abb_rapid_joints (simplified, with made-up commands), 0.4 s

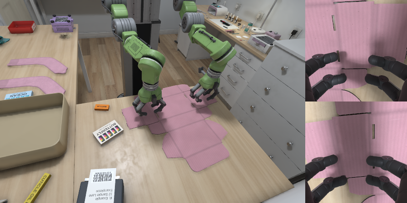R joints -4 5 46 47 43 -121 -44, 554 -155 37, 0 3 -100, 0 100 3, 46, tips 18 -38 139, 18 24 131, -18 24 131, -18 -24 131. L joints -7 2 55 38 41 -117 -43, 553 131 39, 0 -3 -100, -1 100 -3, 48, tips 18 26 130, 18 -38 138, -18 -24 131, -18 23 131. Torso joints 742. Base. Camera 972 -339 566, -63 30 -71, 35 93 8
T_ROB_R: MoveAbsJ [-4.3,4.6,46.1,47.4,43.2,-120.9,-44.2], v10, fine, tool0;
T_ROB_R: g_MoveTo 45.9;
T_ROB_R: Set_thumb [18.3,-38.1,139.0];
T_ROB_R: Set_index [18.4,23.8,130.5];
T_ROB_R: Set_middle [-18.4,23.7,130.6];
T_ROB_R: Set_ring [-18.4,-23.8,130.7];
T_ROB_L: MoveAbsJ [-7.1,2.2,54.8,38.2,40.8,-116.6,-43.4], v10, fine, tool0;
T_ROB_L: g_MoveTo 48.0;
T_ROB_L: Set_thumb [18.4,26.2,130.5];
T_ROB_L: Set_index [18.4,-37.8,138.4];
T_ROB_L: Set_middle [-18.4,-23.7,130.8];
T_ROB_L: Set_ring [-18.4,23.4,130.9];
Set_torso [741.9];
Set_base [0.0,0.0,0.0];

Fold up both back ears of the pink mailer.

T_ROB_R: MoveAbsJ [1.1,23.4,35.1,35.1,46.6,-114.7,-52.7], v200, fine, tool0;
T_ROB_R: g_MoveTo 34.3;
T_ROB_R: Set_thumb [18.3,-28.9,130.8];
T_ROB_R: Set_index [18.4,20.3,130.6];
T_ROB_R: Set_middle [-18.4,19.8,130.4];
T_ROB_R: Set_ring [-18.4,-19.9,130.6];
T_ROB_L: MoveAbsJ [-1.5,21.5,42.1,27.8,44.4,-110.8,-52.1], v200, fine, tool0;
T_ROB_L: g_MoveTo 40.8;
T_ROB_L: Set_thumb [18.4,19.6,129.5];
T_ROB_L: Set_index [18.4,-32.1,137.4];
T_ROB_L: Set_middle [-18.4,-18.2,128.6];
T_ROB_L: Set_ring [-18.4,17.3,128.3];
Set_base [-0.1,-0.1,0.0];
